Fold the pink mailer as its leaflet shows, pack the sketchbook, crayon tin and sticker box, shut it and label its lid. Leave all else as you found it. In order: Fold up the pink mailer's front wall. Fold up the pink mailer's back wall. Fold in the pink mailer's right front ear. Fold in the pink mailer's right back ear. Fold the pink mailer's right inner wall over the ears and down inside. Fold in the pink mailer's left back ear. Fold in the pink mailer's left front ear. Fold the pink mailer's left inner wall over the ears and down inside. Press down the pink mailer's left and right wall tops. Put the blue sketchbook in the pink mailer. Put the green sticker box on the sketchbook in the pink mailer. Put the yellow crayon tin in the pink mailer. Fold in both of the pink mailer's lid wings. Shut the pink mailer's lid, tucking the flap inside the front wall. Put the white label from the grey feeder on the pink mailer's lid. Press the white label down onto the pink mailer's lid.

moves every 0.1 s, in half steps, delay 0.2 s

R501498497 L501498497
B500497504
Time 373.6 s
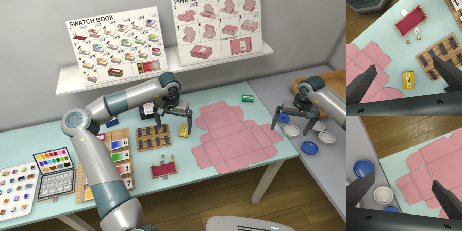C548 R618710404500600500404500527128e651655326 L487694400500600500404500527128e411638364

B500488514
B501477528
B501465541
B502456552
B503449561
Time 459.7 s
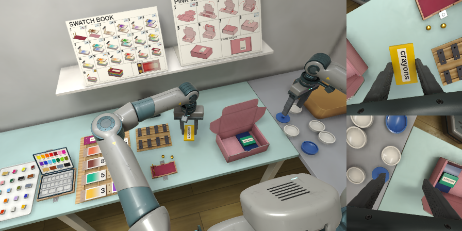C548 R627699427499600505412501452084e682653361 L505716409500600501400500505049e434644362

L603500441497476499500
L615502476499476498500e592486543
L623502507499474498500
L623502525500476500500
L623502533502476499500
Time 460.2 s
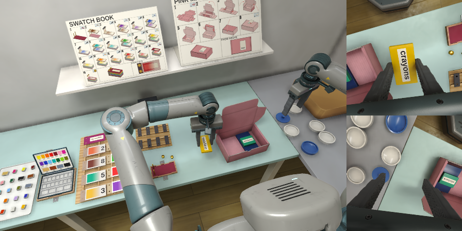C548 R627699427499600505412501452084e682653361 L524716394500600500401500487049e442641365

L623502535502478499500
L623500535
L617500534
L582500524
L543500511
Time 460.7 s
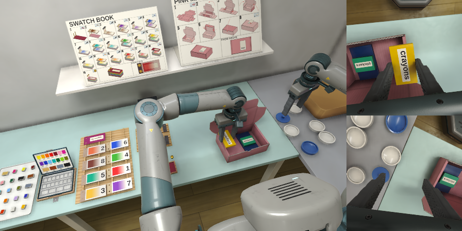C548 R627699427499600505412501452084e682653361 L551717402500600499404499472049e468641374

hold
hold
hold
hold
L497530509
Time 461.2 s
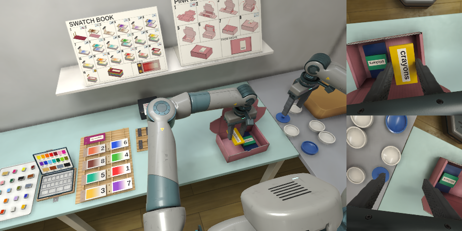C548 R627699427499600505412501452084e682653361 L559717404500600500404500472049e479642375

L495562518
L494588516e506554510
L496596512e508554509
L498598504
L499594498
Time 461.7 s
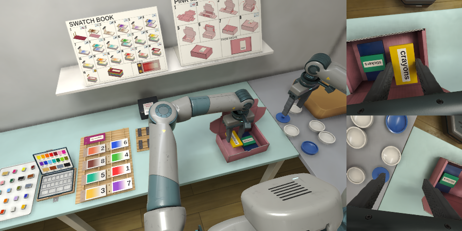C548 R627699427499600505412501452084e682653361 L558727407500600500404500472049e479647377

L499574498
L499550498
L499526498
L498510497502498499510
hold
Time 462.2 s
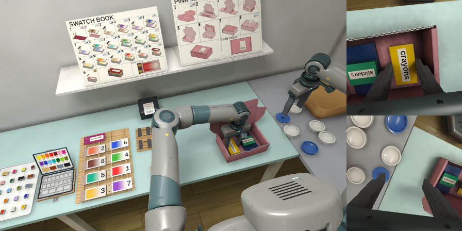C548 R627699427499600505412501452084e682653361 L558744407500600500404500472049e480658378

hold
L499496498500500500500
hold
hold
L499496498
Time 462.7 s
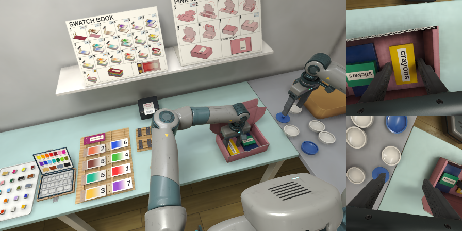C548 R627699427499600505412501452084e682653361 L558745407500600501404500471059e480658378

L499486498
L498472497
L500440496
L498412494
L497394492500502500500
L495388489500506500500
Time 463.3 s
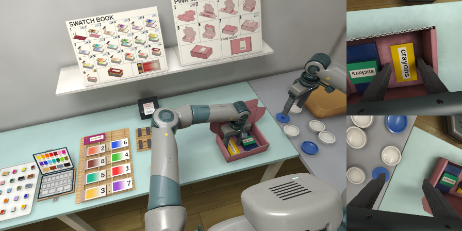C548 R627699427499600505412501452084e682653361 L558742407500600500404500471059e480656378

L486388485503512501500
L475390483506516501524
L460394483507518503500
L452402481507518503500e463436479
L463432486504512502500
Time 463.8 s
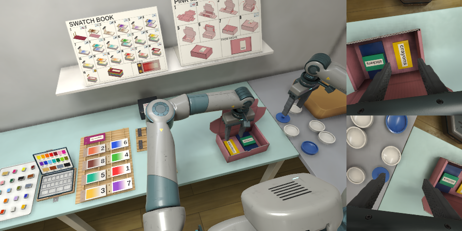C548 R627699427499600505412501452084e682653361 L557718405500600502403501476067e476643375

L479464490
hold
hold
hold
hold
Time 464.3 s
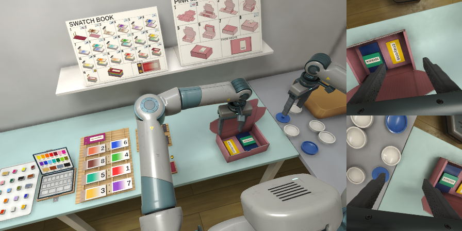C548 R627699427499600505412501452084e682653361 L550705403499600505401500484083e470634372

R498496497
hold
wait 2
B495494505
B487484513
B479472521
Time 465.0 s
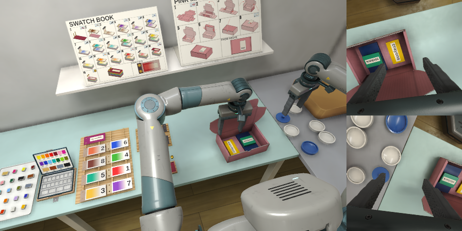C548 R627699427499600505412501452084e682653361 L550705403499600505401500484083e470634372

B472463527
B467456532
B465453535
B465454535
B468457533
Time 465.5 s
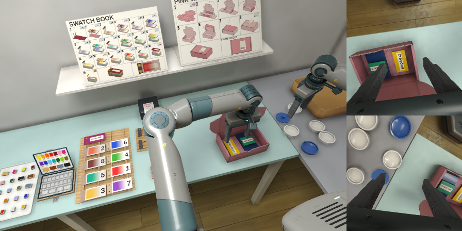C548 R631699422498600505417501444084e691653362 L558705391499600505403500475083e479633356

B472463528
B479472521
B487483513
hold
hold
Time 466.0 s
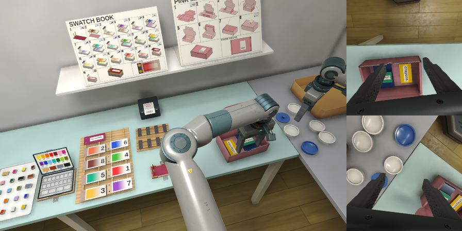C548 R636699419497600505424501435084e702653366 L567705380498600505406500465083e493634335

hold
hold
hold
hold
hold
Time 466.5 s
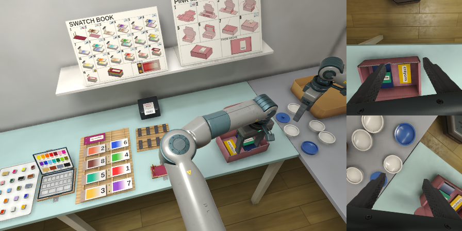C548 R635699419498600505424502435084e703653366 L565705380498600505407500464083e494634333

hold
R492496495 L492494495500502500500
R463490486500498500500 L471472488500510500500
R426480474500496500500 L446448482500520500500
R397474466 L424432492500528500500
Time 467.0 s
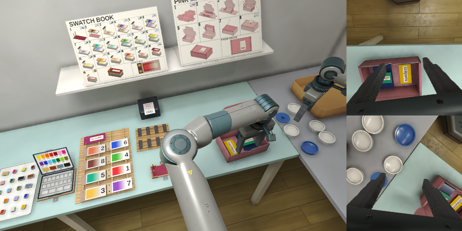C548 R635699419498600505424501435084e703653366 L566705380498600505406500465083e494634333

R386472464499496498500 L415434512498532501500
R386474464499494498500 L425452546498532501500
R389476471499494498500e414478536 L439470575498532501500
R390480492500494500500e404476536 L452488595498532501500
R394482520500496500500 L458496605499532503500
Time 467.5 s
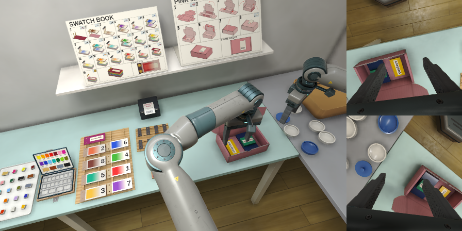C548 R614694412498600504426502432084e691649373 L551693383499600504401500485083e484630328

R410490553500494500500 L462502608501532502500
R430496580 L463504609501532502500
R450502596500494500500 L465504608501532502500
R461504599 L467504604501530502500
R475504573502496499500 L475502573501522502500
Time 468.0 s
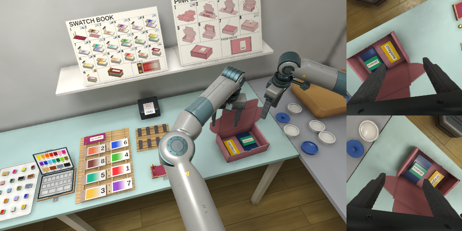C548 R595692422499600503429501430084e670646380 L542693406500600503400499509083e493635333

L486502537
R498498511 L494500509504504502500
R500496500
hold
hold
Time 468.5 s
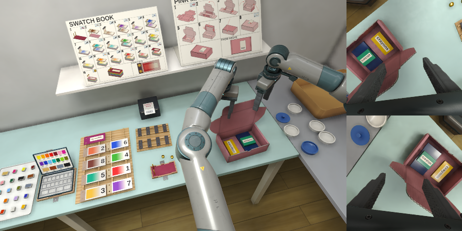C548 R591693433499600503430502428084e658646382 L539693418499600503402499522083e505639338

hold
R500528500 L500528500
R499558503 L501558502499500498500
R500582507497500499500 L500582504
R500584507 L502584506497498499500
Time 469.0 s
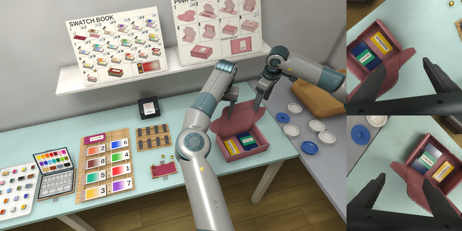C548 R591695434499600504430502428084e659646382 L539696418499600504402498521083e504639338

R498558501497508499500 L504558502497492499500
R497528492497516499474 L506528494497484499474
R496504486497524499500 L507504488499476498500
R496496483497530499483 L507498486499468498468
R496496483500536500500 L507498486499462498500
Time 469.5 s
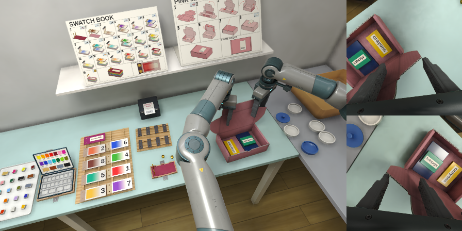C548 R591709435500600501427501432058e659654384 L540709419500600501401499516066e505647340

R499498484501540502492 L507498486500458500492
R498496482505544504500 L509498485506458501500e487490494
R498496482510544505487 L507498486513458501487
R498498482516536506500 L509498485518464503500
R497498481520528509485e536498493 L509498485521472503485
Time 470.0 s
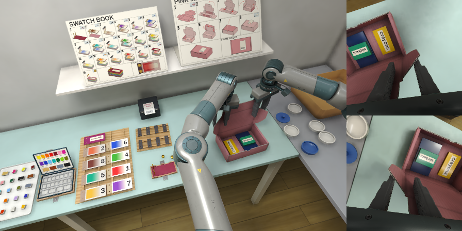C548 R591709432499600502411500455032e661654383 L541709417499600502401499488032e503646339

R497498481521520510500 L511500484521478503500
R495498482521518510500 L512500485524482504500
R497500481523512509500 L512500485525488505500
R497502481525508510484 L509502485528492506484
R499504479525504510500 L508504483528496506500
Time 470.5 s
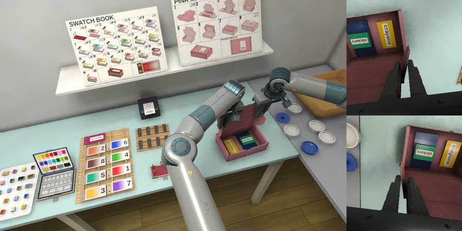C548 R590709428495598518404500472016e670654381 L543709414494598518405500469016e494642336

R501504480528504510500 L507504481528498506500
R505508478531502511500 L508506478531498508500
R506510472536500512500 L509510473537498510500
R507514470539500513500 L509514470540500510500
R507516470541500512500 L508516469541500512500
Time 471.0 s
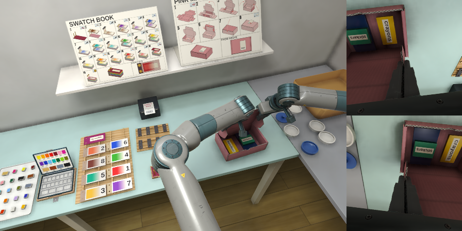C548 R591710425489593536403498475002e679656379 L545710411489593536406502466002e487639332

R505518471539500513500 L509518470541500512500
R506520472541500512500 L509518473541500512500
R506522472541500512500 L509520473541500512500
R505520475539500513500 L508520476538502511500
R503514482527500509500 L507514481526502507500
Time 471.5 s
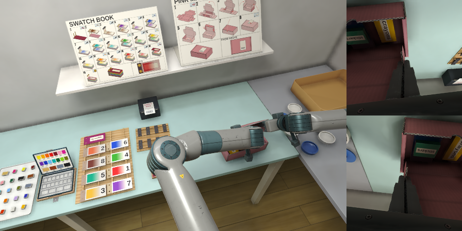C548 R593714419481574564403497475002e690663375 L547715405480574564406503467002e485638331

L503506491514500503500
L502500496
hold
hold
R497492502492500498500 L501492502493502497500
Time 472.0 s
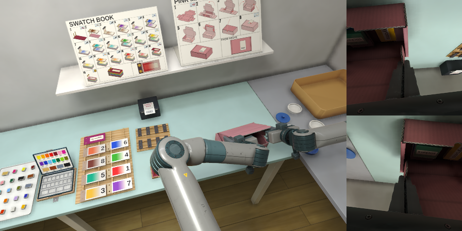C548 R593717416478563574403496474002e693670373 L547717402477563574406504467002e487642333

R494488506485500495500 L499488506487502494500
R494486506 L499486506487502494500
L499492503495502496514
L499506503512502504500e509508506
L498518504526502512500
R499496498500500500500 L495526503536502515500
